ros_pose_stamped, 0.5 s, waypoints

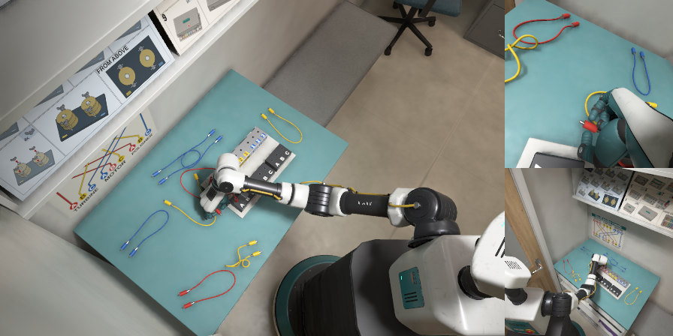R 551 -305 5, -21 5 -98, 77 62 -14, 8, tips 17 30 106, 18 64 108, 6 43 74, -10 40 66, -22 39 60. Base. Camera 497 86 1272, -5 -41 -91, -100 0 5
pose: {position: {x: 0.5513, y: -0.3047, z: 0.0050}, orientation: {x: -0.435, y: -0.894, z: 0.026, w: 0.107}}
gripper: {position: 0.0082}
thumb: {thumb_x: 0.0173, thumb_y: 0.0303, thumb_z: 0.1062}
index: {index_x: 0.0179, index_y: 0.0640, index_z: 0.1079}
middle: {middle_x: 0.0063, middle_y: 0.0432, middle_z: 0.0739}
ring: {ring_x: -0.0099, ring_y: 0.0399, ring_z: 0.0663}
little: {little_x: -0.0215, little_y: 0.0391, little_z: 0.0595}
base: {forward: 0.0000, left: 0.0000, turn_left: 0.000}

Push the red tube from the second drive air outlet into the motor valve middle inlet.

pose: {position: {x: 0.5524, y: -0.3048, z: 0.0114}, orientation: {x: -0.372, y: -0.924, z: 0.043, w: 0.083}}
gripper: {position: 0.0078}
index: {index_x: 0.0178, index_y: 0.0641, index_z: 0.1080}
middle: {middle_x: 0.0062, middle_y: 0.0433, middle_z: 0.0741}
ring: {ring_x: -0.0099, ring_y: 0.0399, ring_z: 0.0664}
little: {little_x: -0.0213, little_y: 0.0391, little_z: 0.0597}
base: {forward: 0.0000, left: 0.0001, turn_left: 0.000}
